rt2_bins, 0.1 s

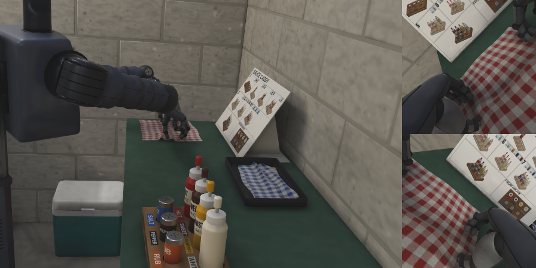R 619 103 16, 3 -1 -100, 91 -42 3, 40, tips 14 18 124, 24 73 125, 6 73 125, -10 40 66, -21 39 59. L 714 278 16, 3 -2 -100, -76 65 -4, 36, tips 15 -21 124, 21 -72 126, 4 -72 125, -12 -72 122, -28 -74 109. Base. Camera -407 -1200 605, 63 71 -33, 76 -64 9

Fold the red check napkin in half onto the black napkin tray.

0 129 128 128 128 128 128 186 129 138 126 127 124 128 128 124 126 128 128 126 128 128 126 129 128 128 128 128 128 204 129 119 126 128 132 127 128 130 128 128 128 128 128 128 128 128 128 128
